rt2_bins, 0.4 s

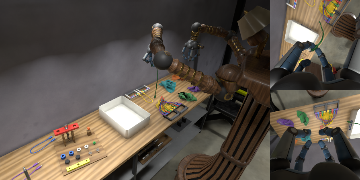R 569 -155 526, 0 0 -100, 81 58 0, 44, tips 0 -32 178, 31 0 179, 0 31 178, -32 0 179. L 662 251 549, 1 0 -100, -29 -96 0, 163, tips 0 148 155, 14 0 178, 0 -34 132, -14 0 178. Base. Camera -195 1324 1170, 59 -60 -54, -69 -72 5

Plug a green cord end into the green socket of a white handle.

0 128 128 128 128 128 128 198 128 128 128 128 128 128 128 128 128 128 128 128 127 129 127 128 128 128 42 128 128 128 128 128 128 128 128 128 128 128 128 128 128 128
